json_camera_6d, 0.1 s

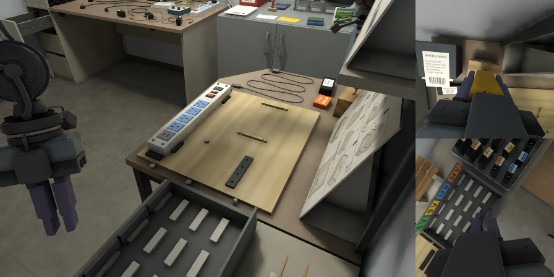R -209 118 393, 13 96 25, -97 18 -18, 14. L 478 -208 834, 20 84 50, -60 51 -62, 46. Base. Camera 531, -3 -78 -63
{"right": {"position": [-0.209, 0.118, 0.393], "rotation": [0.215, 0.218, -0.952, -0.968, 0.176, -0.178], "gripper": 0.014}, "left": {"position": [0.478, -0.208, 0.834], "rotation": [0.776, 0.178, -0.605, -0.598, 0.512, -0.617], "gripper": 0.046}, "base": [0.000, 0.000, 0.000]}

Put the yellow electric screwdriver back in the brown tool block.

{"right": {"position": [-0.208, 0.119, 0.393], "rotation": [0.215, 0.218, -0.952, -0.968, 0.176, -0.178], "gripper": 0.014}, "left": {"position": [0.478, -0.207, 0.835], "rotation": [0.776, 0.176, -0.606, -0.598, 0.511, -0.617], "gripper": 0.066}, "base": [0.000, 0.000, 0.000]}
